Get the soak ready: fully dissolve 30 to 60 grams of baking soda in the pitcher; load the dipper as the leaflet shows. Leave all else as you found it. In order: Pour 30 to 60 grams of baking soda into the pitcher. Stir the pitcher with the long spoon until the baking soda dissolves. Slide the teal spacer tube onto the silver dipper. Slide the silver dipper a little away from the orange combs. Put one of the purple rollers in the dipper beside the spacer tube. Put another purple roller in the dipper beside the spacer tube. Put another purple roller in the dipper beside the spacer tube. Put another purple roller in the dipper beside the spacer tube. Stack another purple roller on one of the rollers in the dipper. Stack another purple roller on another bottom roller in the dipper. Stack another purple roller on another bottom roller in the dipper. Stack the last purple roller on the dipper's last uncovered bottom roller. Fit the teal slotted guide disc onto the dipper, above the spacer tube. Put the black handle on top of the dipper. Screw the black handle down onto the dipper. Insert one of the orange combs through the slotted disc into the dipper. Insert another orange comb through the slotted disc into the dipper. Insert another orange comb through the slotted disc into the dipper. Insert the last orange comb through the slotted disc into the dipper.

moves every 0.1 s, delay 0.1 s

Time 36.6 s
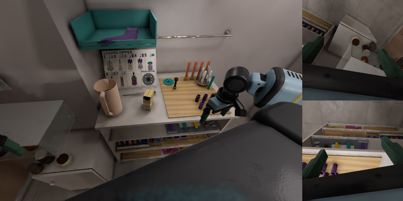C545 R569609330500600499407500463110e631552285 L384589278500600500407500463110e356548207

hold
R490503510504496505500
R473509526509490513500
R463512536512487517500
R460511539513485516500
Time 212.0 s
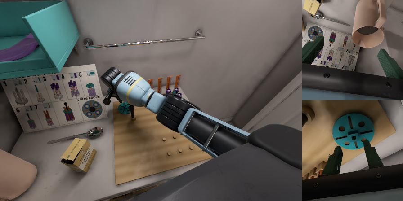C545 R459623367508597525404501529043e515569306 L391548259484590540407500463110e359545191

hold
L500500500
hold
R500501500
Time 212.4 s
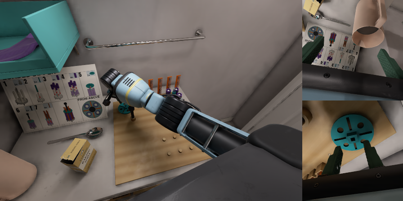C545 R458623367508596525404501529043e515569306 L391548259484590540407500463110e359545191

R499507500499500501500
R498513500
R498516500
R499514499
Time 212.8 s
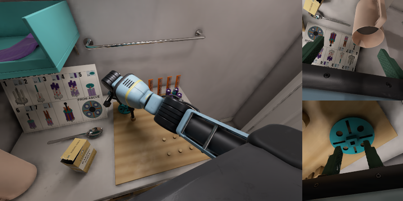C545 R458628367507597524404500529043e513569305 L391548259484590540407500463110e359545191

R500511499
R500507500
R500504500
hold
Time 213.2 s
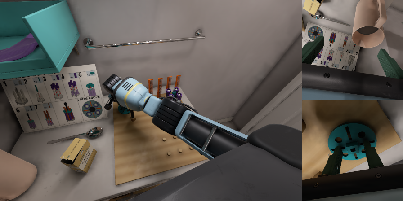C545 R458631367507597524404500529043e513570304 L391548259484590540407500463110e359545191

R500501500500499500474
R500500500
hold
hold
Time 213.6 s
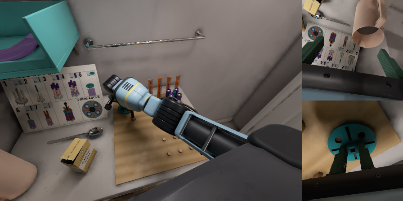C545 R458631367507597524404500528021e513570304 L391548259484590540407500463110e359545191

R501498500
R508485501500498500500
R516471501500495500496
R525466502500493500500
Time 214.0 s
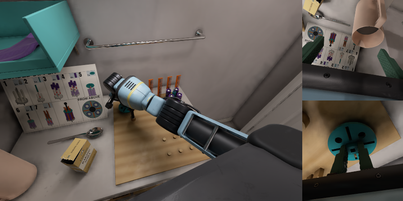C545 R461624367506597525403500524021e520573307 L391548259484590540407500463110e359545191

R532467502500491500500e541509516
R535468502500489500500
R536468501499489500500
R535469496499489500500
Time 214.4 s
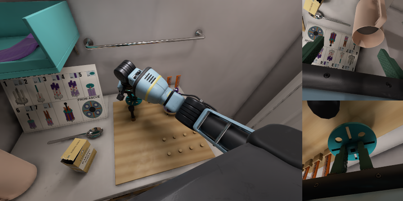C545 R476610368502597526400499509021e537577313 L391548259484590540407500463110e359545191

R533468491500489500500
R531469486500489500500e536497508
R530469481499488499500e540488511
R529468478499489499500e544479512
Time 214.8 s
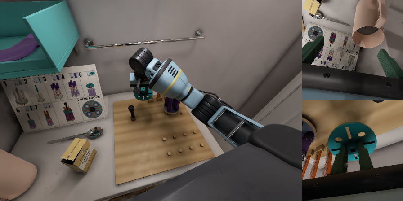C545 R490596362497596526400499492021e554576317 L391548259484590540407500463110e359545191

R529469478499490500500e545474511
R529473481499491500500e543473507
R528480485499493500500e539475504
R522486491e530480501
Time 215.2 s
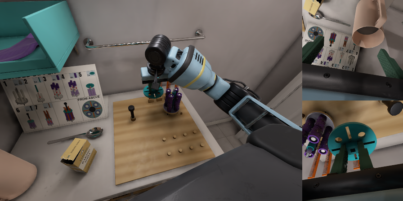C545 R502585354494596526402500478021e573565320 L391548259484590540407500463110e359545191

R516493496499499500500e520488500
R508497499e511493500
R503500500e504498500
hold
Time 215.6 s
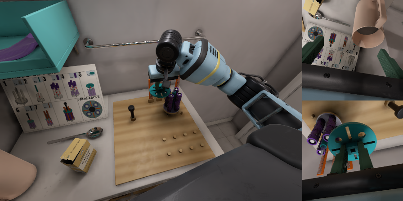C545 R507583352494597525403500477021e578561320 L391548259484590540407500463110e359545191

hold
R514500508e515491498
R529500516501499500500e532482495
R536500518e535482492
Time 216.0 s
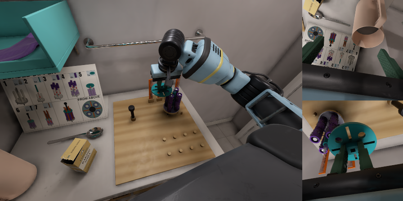C545 R513583356494597525403500477021e585557319 L391548259484590540407500463110e359545191

R534502516e529490491
R527503514
R520505511
R511507506
